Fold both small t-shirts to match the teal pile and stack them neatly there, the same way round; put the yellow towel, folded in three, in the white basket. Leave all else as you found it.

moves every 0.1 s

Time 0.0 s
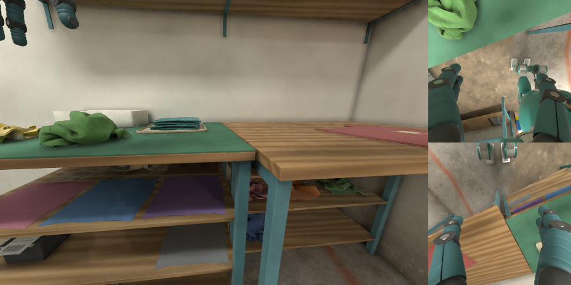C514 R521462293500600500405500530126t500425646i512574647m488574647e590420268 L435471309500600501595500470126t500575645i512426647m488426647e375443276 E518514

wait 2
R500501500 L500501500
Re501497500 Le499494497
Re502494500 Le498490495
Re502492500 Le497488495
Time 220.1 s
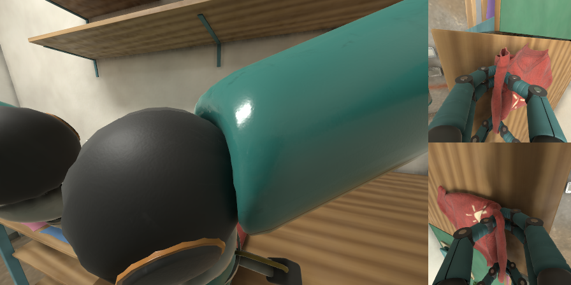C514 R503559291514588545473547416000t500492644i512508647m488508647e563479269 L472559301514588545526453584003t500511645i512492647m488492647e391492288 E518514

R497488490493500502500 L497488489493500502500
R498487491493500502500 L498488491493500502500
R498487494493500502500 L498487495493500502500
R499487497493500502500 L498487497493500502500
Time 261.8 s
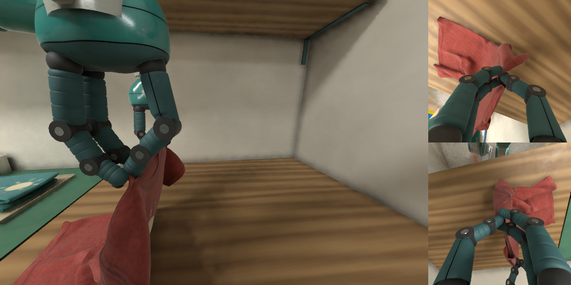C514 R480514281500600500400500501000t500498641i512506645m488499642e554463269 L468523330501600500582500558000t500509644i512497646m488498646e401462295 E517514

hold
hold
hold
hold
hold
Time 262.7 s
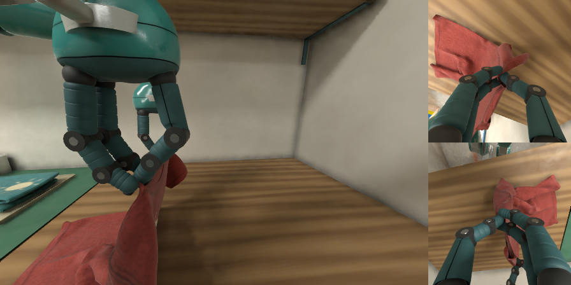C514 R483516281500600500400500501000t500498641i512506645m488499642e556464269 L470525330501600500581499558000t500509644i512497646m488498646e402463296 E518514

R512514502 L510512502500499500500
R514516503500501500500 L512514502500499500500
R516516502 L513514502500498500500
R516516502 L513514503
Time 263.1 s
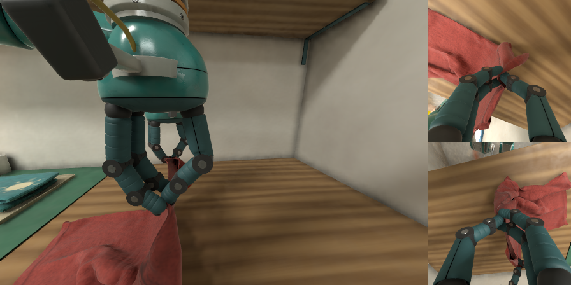C514 R489523282500600500400500502000t500498641i512506645m488499642e561468269 L475531331501600500580500560000t500509644i512497646m488498646e407466298 E518514

R516516502 L513514503
R515517502 L513514502501499501500
R515516502499501500500 L514514502501498501500
R516516503 L514514502
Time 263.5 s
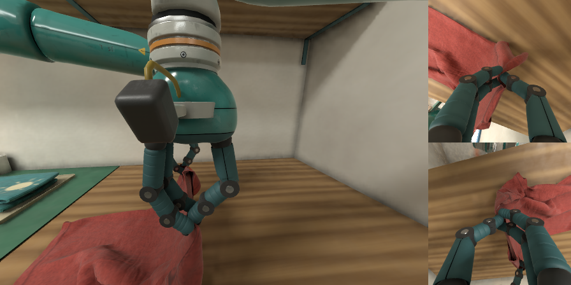C514 R496530284500600500400500503000t500498641i512506645m488499642e568473268 L481537332500600500579500561000t500509644i512497646m488498646e413470301 E518514

R516516503 L513513503500499500500
R516517502 L513513502500499500500
R516516502 L514513502500498500500
R516515502 L514514502
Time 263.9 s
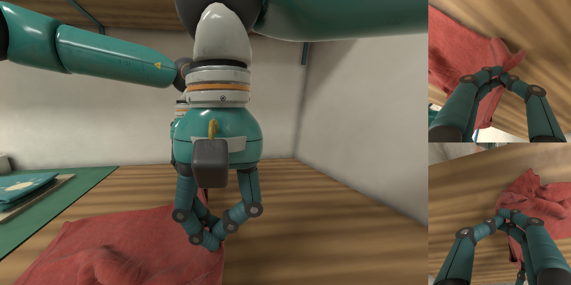C514 R503537285500600500400500503000t500498641i512506645m488499642e574477266 L487543333500600500578500563000t500509644i512497646m488498646e418473302 E518514

R517515502500501500500 L514513502
R516516502 L514513502500499500500
R516516502500501502500 L515512502500499501500
R516515502500500503500 L514512502500499502500
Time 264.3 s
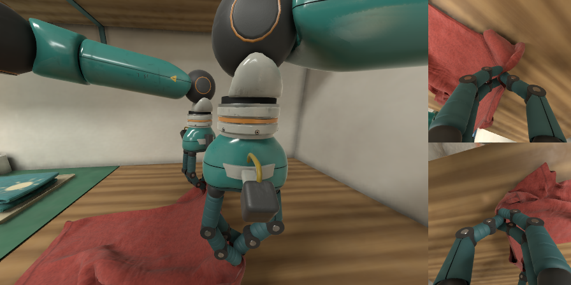C514 R510544286499600500400499504000t500498641i512506645m488499642e581481263 L493549333499600499577501563000t500509644i512497646m488498646e425477304 E518514

R518515502500500504500 L515512503500500503500
R517516502500500504500 L515512503499501503500
R517516502500500505500 L515511502499501503500
R517515502500500505500 L515511502499501503500
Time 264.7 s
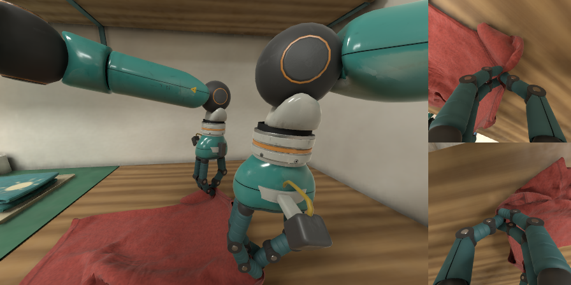C514 R517550287492600500400492504000t500498641i512506645m488499642e589486259 L499554334494600498578506563000t500509644i512497646m488498646e435480305 E518514

R518515502500500505500 L515511502499501504500
R517515502499500504500 L516511502499501504500
R518515502499500504500 L516511502499501503500
R518515502500500505500e518506486 L516512503499501503500
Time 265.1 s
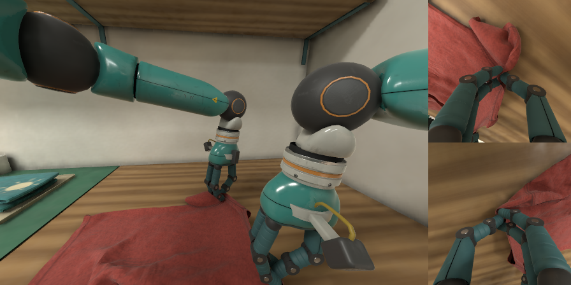C514 R524557288485599499401485504000t500498641i512506645m488499642e597490253 L506559335489599496578511561000t500509644i512497646m488498646e446483304 E518514

R518514502500500508500 L516512503498501505500
R518513502499500510500 L517511503496502506500
R518511503500500510500 L517509503496502506500
R515510502500500509500 L514508503496501505500
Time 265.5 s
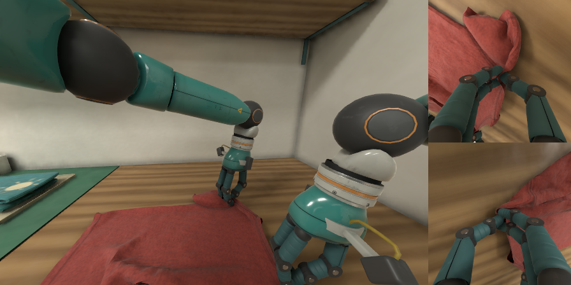C514 R532562289472596499404472504000t500498641i512506645m488499642e605494245 L513563336480598491579521558000t500509644i512497646m488498646e463488300 E518514

R511507501500500507500 L510506502497501504500
R507505501500500505500 L507504501498501503500
R504503501 L503502501
hold
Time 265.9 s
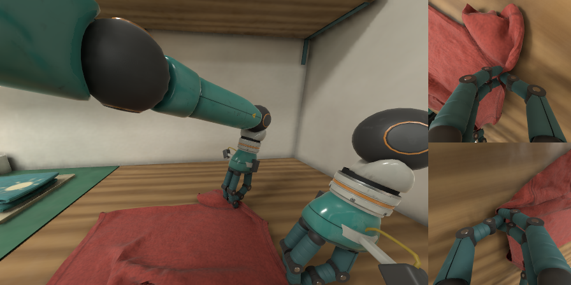C514 R534564289466594499406466504000t500498641i512506645m488499642e609496241 L515564336477597488578526557000t500509644i512497646m488498646e475490294 E518514

R500500500
hold
hold
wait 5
R501500500i500483492m500490495
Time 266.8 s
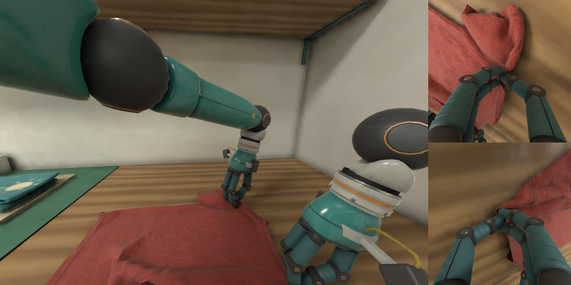C514 R534564289466594499406466504000t500498641i512506645m488499642e609496241 L515565336477597488578526557000t500509644i512497646m488498646e475490294 E518514

R501501500499500501500t500507495i500491495m500498498
R502502500t500492502i500505500m500511503
R502502501t500482504i500513502m500518504
Rt500480505i500516502m500519504
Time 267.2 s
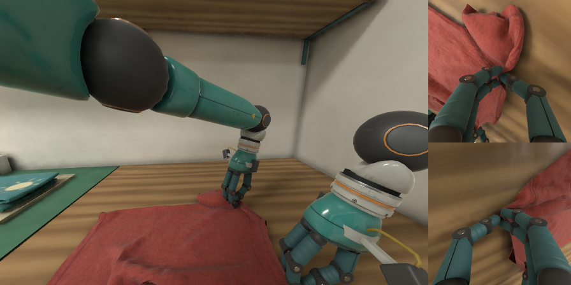C514 R535565289466594498406466505006t500488644i512513646m488510645e609497240 L515565336477597488578526557000t500509644i512497646m488498646e475490294 E518514

R500501500t500483503
Rt500494501i500505500
Ri500501500
Rm500501500
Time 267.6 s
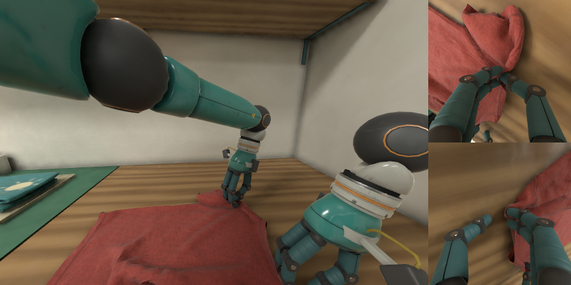C514 R535565289466594498406466504025t500478646i512520646m488520647e609497240 L515565336477597488578526557000t500509644i512497646m488498646e475490294 E518514

Rt500501500
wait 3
R503498501
R507496501
R509493501500500499500
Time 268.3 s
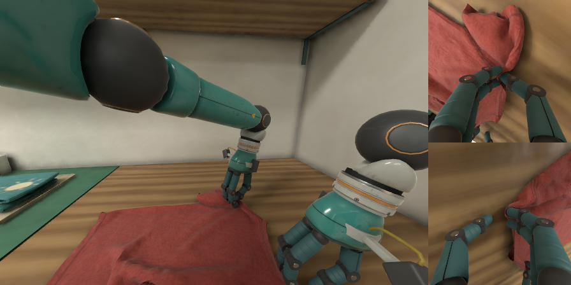C514 R536564289466594498406466504025t500479646i512520646m488520647e610496240 L515565336477597488578526557000t500509644i512497646m488498646e475490294 E518514

R508490501500500497500
R505485500501500494500
R503481499501500492500 L500500500
R501478499500500491500
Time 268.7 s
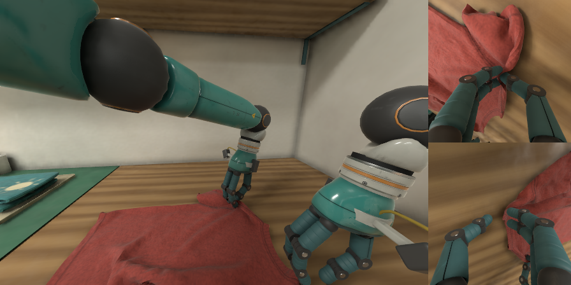C514 R539558289473596499404473504025t500479646i512520646m488520647e610491241 L515565336477597488578526557000t500509644i512497646m488498646e475490294 E518514

R501478498500500490500
R499479497501498492500
R498482497501495495500
R496483496500494496500
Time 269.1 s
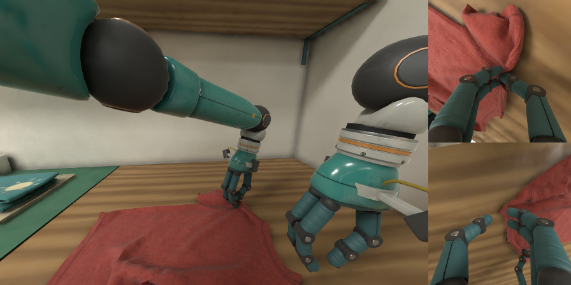C514 R539549288484599499401484501025t500479646i512520646m488520647e608485245 L515565336477597488578526557000t500509644i512497646m488498646e475490294 E518514

R494483495500494496500
R492483494501493497500
R490485494501493497500
R488485493500493497500e490487510
